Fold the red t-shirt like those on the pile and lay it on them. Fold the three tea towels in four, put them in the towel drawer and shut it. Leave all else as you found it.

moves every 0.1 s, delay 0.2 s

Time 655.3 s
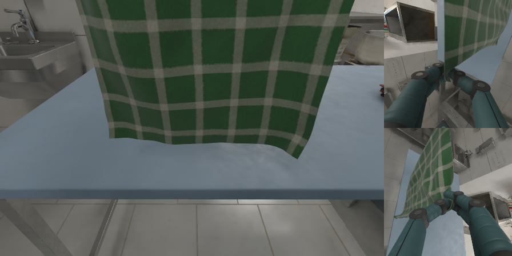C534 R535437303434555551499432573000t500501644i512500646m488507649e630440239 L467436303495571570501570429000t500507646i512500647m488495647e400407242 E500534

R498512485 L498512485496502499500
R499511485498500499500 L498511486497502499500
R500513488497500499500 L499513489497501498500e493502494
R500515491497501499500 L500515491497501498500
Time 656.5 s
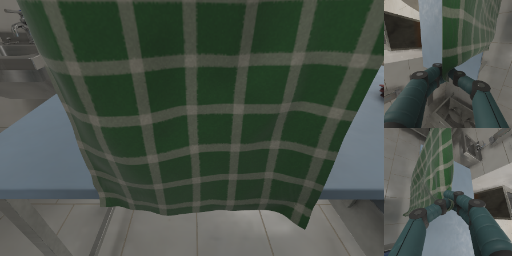C534 R534456289438563548500439579000t500501644i512500646m488507649e634441229 L466455289506579561500561421000t500507646i512500647m488495647e390413238 E500534

R500509505e499500502 L499509504500501499500
R500504516501500499500 L500504516501500500500
R500501521502500500500 L501501522502500500500
R500501522502500500500 L500501522502500500500
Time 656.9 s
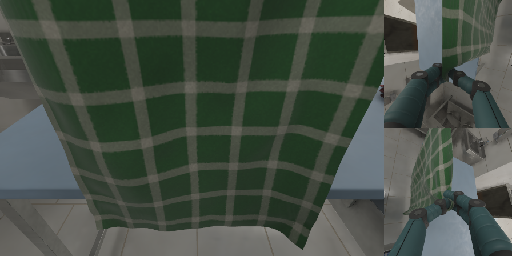C534 R535461289440564547500440580000t500501644i512500646m488507649e635441229 L466460289510580559500560420000t500507646i512500647m488495647e388416238 E500534

R500500522502500500500 L500501521502500500500e502501505
R500500521502500500500 L500501521503500500500e503501505
R500501521503500500500 L500500521503501500500e502503506
R500501521503500500500 L500501522502500500500e503503507
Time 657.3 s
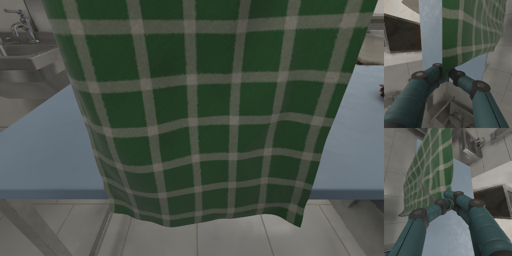C534 R534461299439563549500438579000t500501644i512500646m488507649e633444234 L466461298509578562500562421000t500507646i512500647m488495647e389417241 E500534

R500501522502501500500 L500501522502500500500
R500500522502501500500 L500500521503500500500
R500501521503500500500 L499502521
R500501521 L500502521502500500500
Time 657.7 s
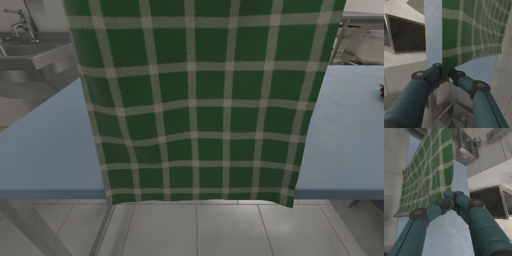C534 R534461310439561552500435576000t500501644i512500646m488507649e631447241 L466461309509576565500565424000t500507646i512500647m488495647e391418245 E500534

R500504520502500500500 L500504520503501500500
R500508518503501500500 L500507518503500500500
R500509517 L500509518502500499500
R500508518502500499500 L500509518502500499500
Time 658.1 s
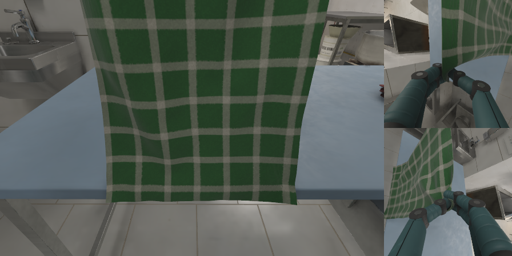C534 R534463318439559553500433574000t500500644i512500646m488507649e629449245 L466463317510574567500567426000t500507646i512500647m488495647e392420248 E500534

R500508518503500499500 L500509518503500500500
R500509518503500500500 L500509517e503503506
R500509518 L500509517502500500500e504503506
R500509518502500500500 L500508518503500500500e504505507
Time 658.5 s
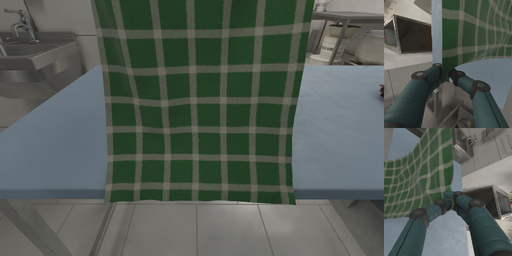C534 R534466325440557556500430571000t500500644i512500646m488507649e627452248 L466466325510572569500570428000t500507646i512500647m488495647e394423252 E500534

R500509518503500500500 L500509518e504506508
R500510517 L500510518502500500500e504506508
R500512517501501500500 L500512517
R500515517501501499500 L500515516
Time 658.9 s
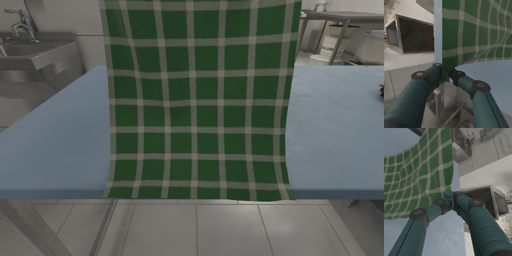C534 R534470334439555557500428569000t500500644i512500646m488507649e625456252 L466470333510570571500571430000t500507646i512500647m488495647e396425255 E500534

R500516517 L499517517
R500516517500501499500 L500517517
R500517517500502499500e493505508 L500517517
R500517517 L500517517
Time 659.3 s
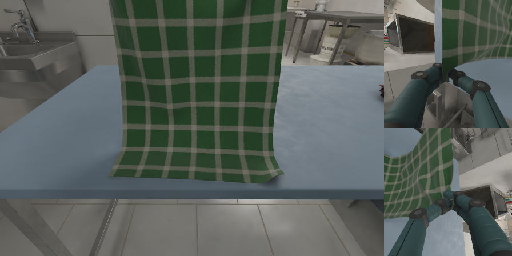C534 R534478342441556558500428569000t500500644i512500646m488507649e621461257 L466478342510569572500572431000t500507646i512500647m488495647e398429260 E500534

R500516516500501499500 L500516517
R500517517500501499500 L500517517
R499516517500501499500 L500516516
R500517516500501499500 L500517516
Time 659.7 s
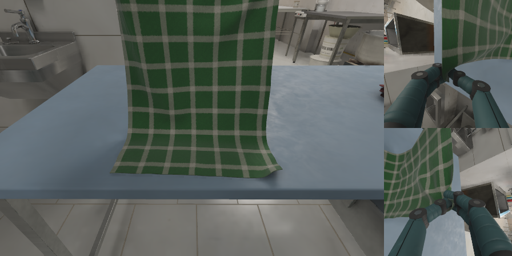C534 R534484349442556559500428569000t500500644i512500646m488507649e619463259 L466484349510569572500572431000t500507646i512500647m488495647e400433263 E500534

R500517514501501499500 L500518514501500500500e506508507
R500518512502501499500 L500518511502500500500
R501519510502500500500 L500518510
R500519510502500500500 L500519510502500500500
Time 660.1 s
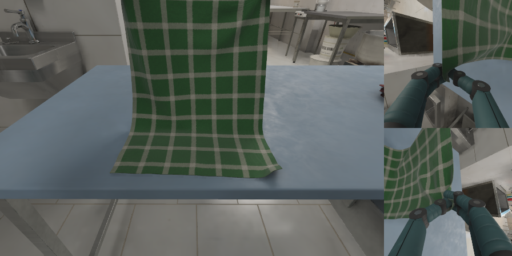C534 R534492356444557560500427568000t500500644i512500646m488507649e615467263 L466492355509568572500573431000t500507646i512500647m488495647e403437267 E500534

R500518511 L500519510
R500519510502500500500 L500519510502501500500
R500519510 L500519510502501500500
R500518510502500500500 L500517510502500500500
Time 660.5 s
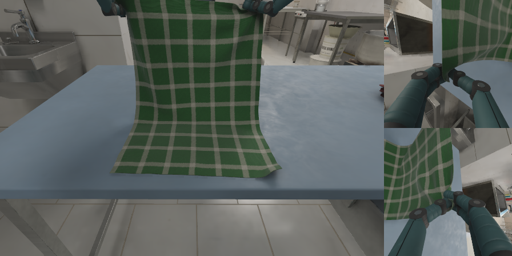C534 R534500360444555562500425567000t500500644i512500646m488507649e613472265 L466500360510567574500574433000t500507646i512500647m488495647e405442270 E500534

R500510506 L500510506
hold
hold
hold
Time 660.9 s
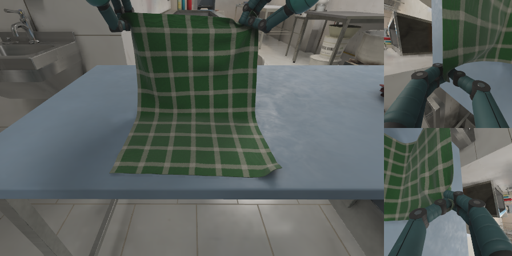C534 R534506364443554563500424565000t500500644i512500646m488507649e610477265 L466506363510565575500576435000t500507646i512500647m488495647e407448272 E500534

hold
hold
hold
R500500500
hold
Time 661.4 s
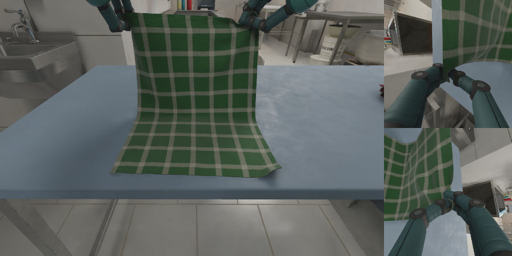C534 R534506364443554563500424565000t500500644i512500646m488507649e610477266 L466506363510565575500576435000t500507646i512500647m488495647e407448272 E500534

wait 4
R500500499 L500501499
R501502492 L500503493
R501505485e511496492 L500505486e494498496
R501506481 L500505483e493498496
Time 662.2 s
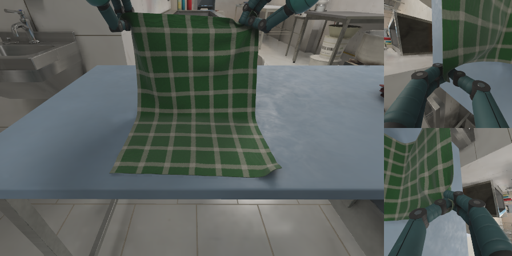C534 R534506363443554563500424565000t500500644i512500646m488507649e610477266 L466506363510565575500576435000t500507646i512500647m488495647e406448272 E500534

R501504481 L500505483e493499496
R501507482 L499506483
R500506483 L500506484
R501509483 L500510484
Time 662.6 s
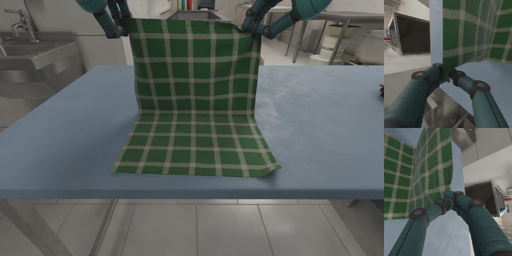C534 R535509356444554563500424565000t500500644i512500646m488507649e615476262 L466509356510565575500576435000t500507646i512500647m488495647e404447271 E500534

R500512483 L500513485
R500514484500501499500 L500514485501500500500
R501514484501501499500 L500514485
R501514484 L500514485
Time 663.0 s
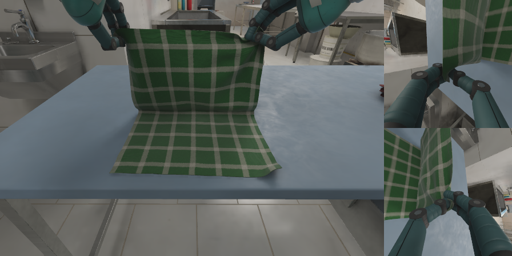C534 R535513348444554563500424565000t500500644i512500646m488507649e619478258 L466513349510565575500576435000t500507646i512500647m488495647e401449269 E500534

R500514484501501499500 L500515485501500500500
R500514484 L500515485
R500515484 L500515485e497507499
R501514484501501499500 L500514485e498506499
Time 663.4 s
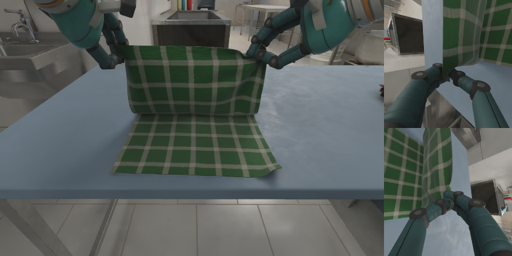C534 R535519341445554564500423564000t500500644i512500646m488507649e622482253 L466519343510564576500577436000t500507646i512500647m488495647e398454269 E500534

R501514484 L501514485501500500500e497509499
R501515484501501499500 L500515485e497511499
R501515485 L500515485e497511499
R500514486500501499500 L500514486e498511499
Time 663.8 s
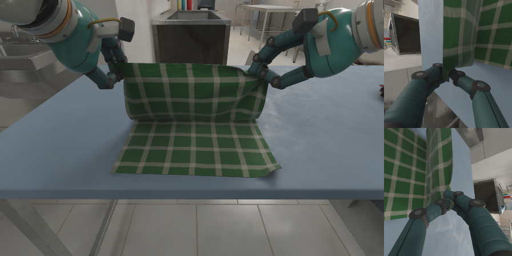C534 R535526334447554565500423563000t500500644i512500646m488507649e624488249 L466526336509563577500577437000t500507646i512500647m488495647e397458268 E500534

R500514486500501499500 L500515487501500500500e498511499
R500513487501501499500 L500514488e499511499
R501514487 L500514488e499511499
R501514487501501499500 L500514488e499511499
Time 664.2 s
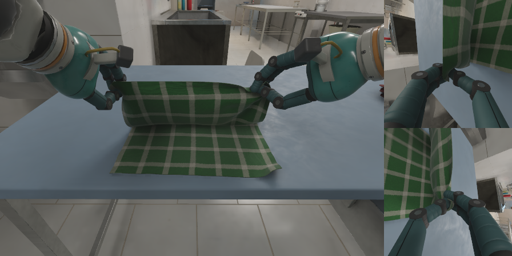C534 R536533327448554567499422563000t500500644i512500646m488507649e625495243 L466533329509562578500578438000t500507646i512500647m488495647e396464268 E500534

R501514487501502499500 L501514488e499512499
R501514488 L500514488501500500500e499512499
R500514487500501499500 L500514488e499512499
R500514487501501499500 L500515487e499512499
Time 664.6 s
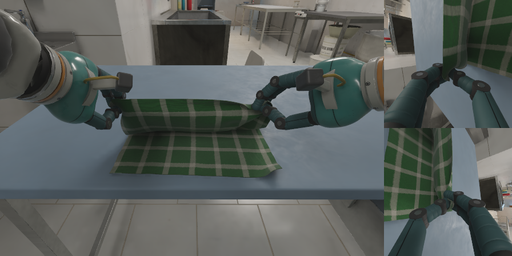C534 R536539322450554568500421562000t500501644i512500646m488507649e626500239 L467538325509562578500578437000t500507646i512500647m488495647e396468268 E500534

R501513488501501499500 L500514488e500512499
R501512489 L500512489e500511498
R500511490 L500511490e500509498
R500511490 L500511490e500509498
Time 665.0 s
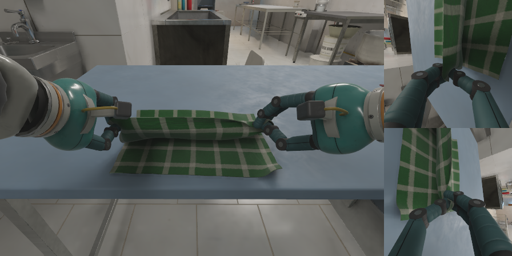C534 R536545316452554569499421561000t500501644i512500646m488507649e626505234 L467545319509561578500579438000t500507646i512500647m488495647e396473267 E500534

R500511490 L500511490e500509498
R500510491500501500500 L500510490e500509498
R500510491 L500509491e500508498
L500506495e500505499
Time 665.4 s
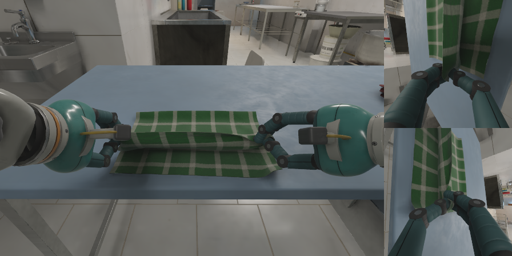C534 R536550312452554569499421561000t500501644i512500646m488507649e626509230 L467550315509561578500579438000t500507646i512500647m488495647e396478267 E500534

R500501498 Le500502500
L500500500501500499500
hold
hold
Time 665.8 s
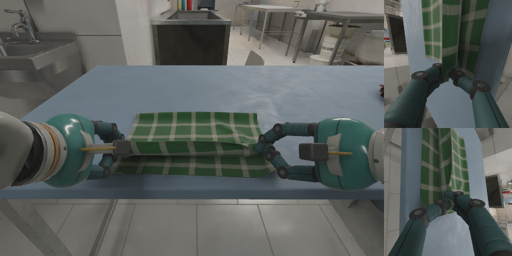C534 R536552310452554569500421561000t500501644i512500646m488507649e625511227 L467552312509561578500579438000t500507646i512500647m488495647e396480266 E500534

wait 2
R501501499
R501502498
R500502497
hold
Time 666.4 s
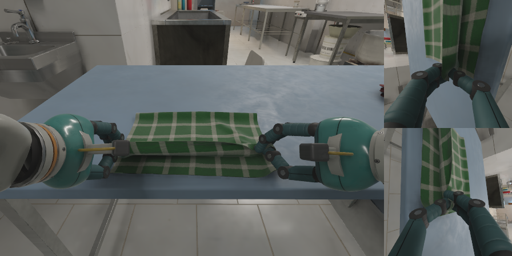C534 R536552309452554569500421561000t500501644i512500646m488507649e625511227 L467552312510561579501579439000t500507646i512500647m488495647e396480266 E500534

hold
hold
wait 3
R501502496502500500500 L499502497502501500500
R501503493504500500500 L499504493504501500500
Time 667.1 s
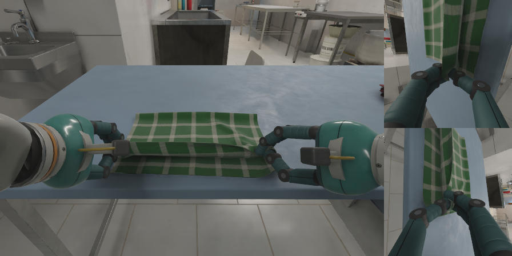C534 R536553309452554569500421561000t500501644i512500646m488507649e625511226 L467552312510561579501579439000t500507646i512500647m488495647e396480266 E500534

R501503492505500500500 L500504491505501499500
R501503493505500499500 L500503491505501499500
R501504493505500499500 L500504491504501499500
R501504493505500500500 L500504491504502499500e500508497
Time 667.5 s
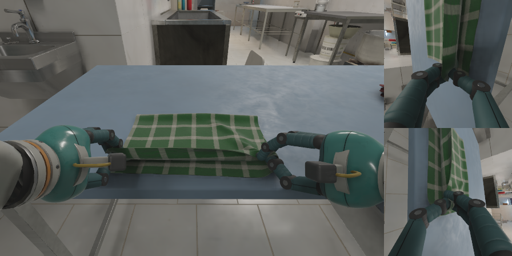C534 R536554306452549572500417556000t500500644i512500646m488507649e625515220 L466554309511555582500583444000t500507646i512500647m488495647e395485264 E500534

R501504493505501500500 L499504491505501500500e500508497
R501503493505501500500 L500503492505501499500
R501503493505500500500e498507486 L500504492505501499500
R501504494504500500500 L500505491504501499500
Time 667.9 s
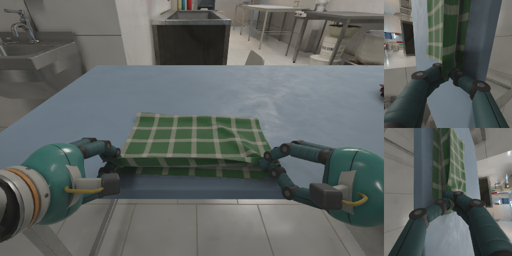C534 R536556303452544576500414551000t500500644i512500646m488507649e624519215 L467555306513550585500586449000t500507646i512500647m488495647e395488263 E500534

R501503496 L500502495503501500500
hold
R500500500501500499500
hold
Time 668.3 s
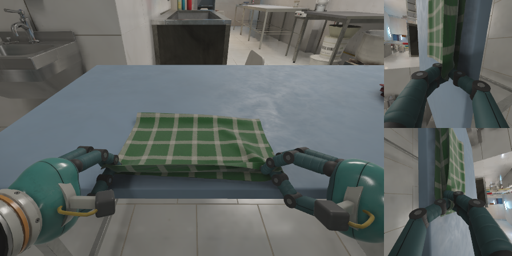C534 R537556301452541578500412547000t500500644i512500646m488507649e623521209 L467556303515546588500589454000t500507646i512500647m488495647e395491261 E500534

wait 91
Rt500520487i500484490m500477487 Lt500475485i500518489m500519490
R500499499t500512493i500491494m500484492 L499499499t500483491i500510494m500512494
Rt500494500i500506499m500499497 Lt500499497i500495498m500498498
R501499499500500500500t500493501i500506500m500499498 L499499499t500502499i500493500m500497500
R501499499t500482502i500515501m500508498 Lt500510500i500485501m500490501
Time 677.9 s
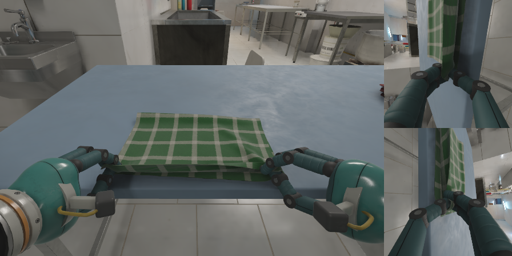C534 R537556301452541578499411546000t500500644i512500646m488507648e623521209 L467556303515546588500589454000t500507646i512500647m488495647e395491261 E500534

R501498499t500487503i500510501m500503498 L499499500t500507501i500489501m500493501
Rt500484501i500514500m500510499 L500498499t500509500i500489500m500491500
R500499499t500495500i500505500m500505500 Lt500503500i500496500m500496500
R500499499t500495500i500506500m500507501 L500499500t500505500i500496500m500495500
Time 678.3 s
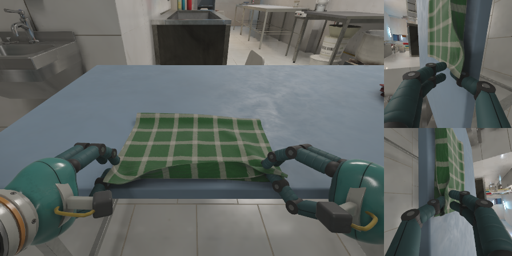C534 R537556300452541578499411546007t500487645i512511646m488511646e623521209 L466555303515546588500589454009t500514645i512488647m488488647e394491261 E500534

R500499499 L499499500i500497500m500496500
R501499496 L498499497
R502500493m500502500 L496499495t500502500i500498500m500498500
R503500492 L495500495
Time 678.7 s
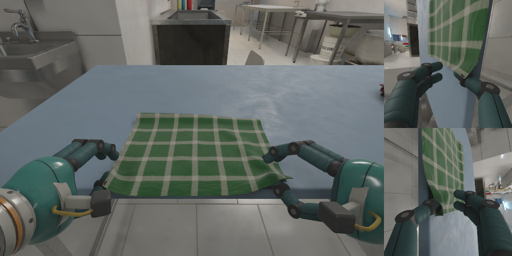C534 R537555300452541578499411546021t500480645i512519646m488518646e624521209 L466555303515546588500589454020t500519646i512482647m488482647e394491261 E500534

R503500492t500499500i500501500 L495500495i500499500m500499500
R503500492m500501500 L495500494
R504500492t500499500m500501500 L495500494t500501500i500499500m500499500
R504500493i500501500 L496500495e498497498
